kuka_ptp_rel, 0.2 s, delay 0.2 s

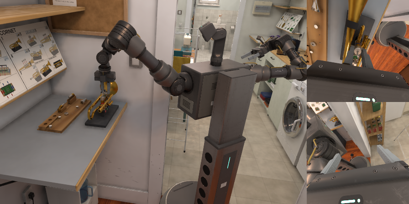R joints 88 124 -42 125 -61 77 -92, 197 -428 301, 32 81 -49, 87 -46 -19, 110. L joints -1 135 -11 118 -56 33 -91, 345 542 149, 1 0 -100, -57 -82 0, 23. Torso joints 715. Base. Camera -888 944 699, 78 -46 -43, -49 -87 5

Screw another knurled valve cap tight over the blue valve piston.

R: PTP_REL {A1 -0.37, A2 -0.09, A3 -0.17, A4 -0.26, A5 -0.11, A6 -0.11, A7 -0.48}
L: PTP_REL {A1 -0.59, A2 1.26, A3 -0.83, A4 -0.13, A5 1.91, A6 0.62, A7 -21.13}
L: GRIP(0.0)
SET_base({forward -0.1, left 0.0, turn_left 0.04})
